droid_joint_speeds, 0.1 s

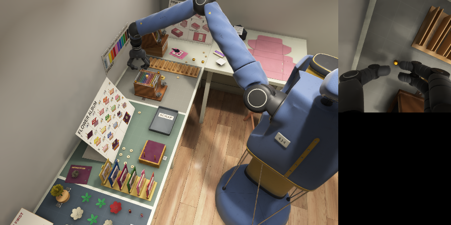R joints 37 123 -82 80 -55 31 -76, 102 -1088 32, 0 0 -100, -72 70 0, 17, tips 0 -21 159, 15 19 160, -15 19 160. Torso joints 547. Base. Camera 927 -34 1204, -46 -42 -78, -68 73 1

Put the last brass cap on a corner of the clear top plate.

[0.02, -0.01, -0.05, 0.00, 0.03, -0.02, 0.01, 0.89, 0.000, 0.000, 0.000, 0.000, 0.000, 0.000, 0.000, 0.000, 0.000, 0.000, 0.000, 0.000, 0.00]
